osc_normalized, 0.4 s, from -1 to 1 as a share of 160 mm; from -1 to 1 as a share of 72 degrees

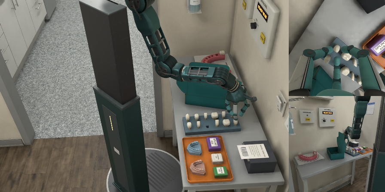R 258 -431 86, -3 -17 -99, -87 49 -6, 27, tips 0 -22 152, 19 11 153, -19 11 153. Base. Camera -744 -1003 1135, 48 61 -63, 74 -67 -7

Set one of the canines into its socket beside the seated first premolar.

[0.000, 0.000, -0.156, 0.000, 0.000, 0.000, 0.63, 0.000, 0.000, 0.000, 0.000, 0.000, 0.000, 0.000, 0.000, 0.000, 0.000, 0.000, 0.000]
